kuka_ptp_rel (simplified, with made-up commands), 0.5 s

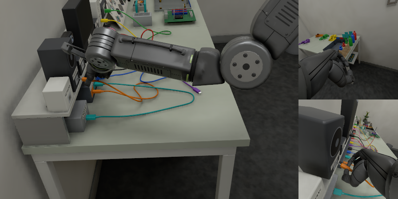R joints 29 10 54 73 -53 -71 96, 398 -653 894, 31 -34 -89, -75 -67 -1, 2, tips 16 28 91, 16 46 92, 6 38 52, -9 37 47, -19 35 43. L joints 132 12 146 127 -70 -59 -120, 420 305 1042, 4 -50 -87, -100 -9 0, 4, tips 15 -27 91, 15 -51 92, 6 -36 62, -8 -34 56, -18 -33 50. Torso joints 822. Base. Camera 690 6 1317, -49 -65 -58, -77 63 -6

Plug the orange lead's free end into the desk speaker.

R: PTP_REL {A1 0.10, A2 0.08, A3 -0.04, A4 -0.12, A5 -0.03, A6 0.15, A7 0.23}
R: GRIP(0.0)
R: SET_thumb({thumb_x 1.7, thumb_y 12.6, thumb_z -10.7})
R: SET_index({index_x 2.9, index_y -8.9, index_z -9.1})
L: PTP_REL {A1 -0.03, A2 -0.01, A3 0.03, A4 -0.06, A5 0.00, A6 0.03, A7 0.05}
